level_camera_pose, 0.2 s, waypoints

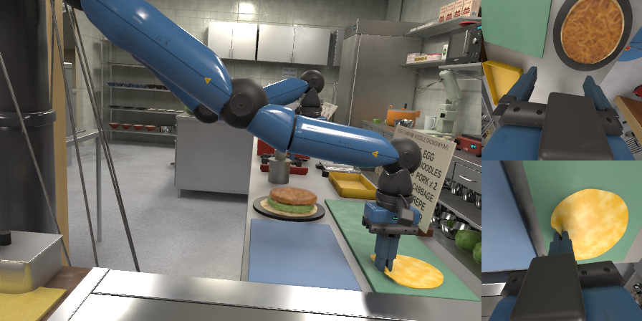R 317 347 718, 0 100 0, 100 0 5, 4. L 227 218 1161, 6 100 -1, -100 6 -6, 94. Base. Camera 373, 1 21 98, 100 -7 0
R579587429500600500600500505004 L557554540506600499400506494094 B500500500

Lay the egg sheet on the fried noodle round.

R579587429500600500600500505000
